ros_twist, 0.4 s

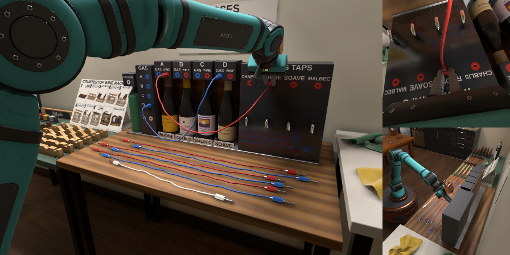R 977 -294 302, 77 -2 -64, 3 100 0, 13. Camera 99 -403 427, 86 41 -32, 42 -91 -3

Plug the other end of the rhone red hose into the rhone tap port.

twist: {linear: {x: -0.002, y: 0.000, z: -0.001}, angular: {x: 0.00, y: 0.00, z: 0.00}}
gripper: {position: 0.000}
